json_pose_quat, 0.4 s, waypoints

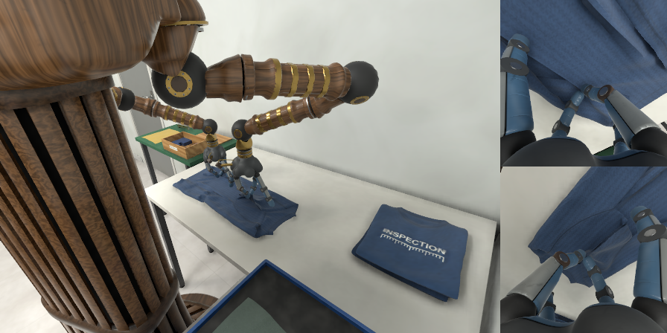R 396 -255 104, 0 0 -100, 90 -45 0, 0, tips 0 -8 180, 115 0 177, 0 11 180, -127 0 173. L 656 19 21, 2 -1 -100, -85 53 -3, 0, tips 0 6 179, 125 0 173, 0 -13 178, -116 0 177. Base. Camera -422 -579 694, 83 31 -47, 31 -95 -8
{"right": {"position": [0.396, -0.255, 0.104], "rotation": [0.002, 0.850, 0.526, 0.001], "gripper": 0.000, "thumb": [0.000, -0.008, 0.180], "index": [0.115, 0.000, 0.177], "middle": [0.000, 0.011, 0.180], "ring": [-0.127, 0.000, 0.173]}, "left": {"position": [0.656, 0.019, 0.021], "rotation": [0.007, -0.487, 0.873, -0.011], "gripper": 0.000, "thumb": [0.000, 0.006, 0.179], "index": [0.125, 0.000, 0.173], "middle": [0.000, -0.013, 0.178], "ring": [-0.116, 0.000, 0.177]}, "base": [0.000, 0.000, 0.000]}

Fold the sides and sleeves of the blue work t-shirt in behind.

{"right": {"position": [0.396, -0.256, 0.103], "rotation": [0.002, 0.850, 0.527, 0.001], "thumb": [0.000, 0.019, 0.162], "index": [0.116, 0.000, 0.177], "middle": [0.000, -0.026, 0.153], "ring": [-0.130, 0.000, 0.170]}, "left": {"position": [0.655, 0.021, 0.027], "rotation": [0.007, -0.487, 0.873, -0.010], "thumb": [0.000, -0.018, 0.162], "index": [0.118, 0.000, 0.176], "middle": [0.000, 0.020, 0.155]}}
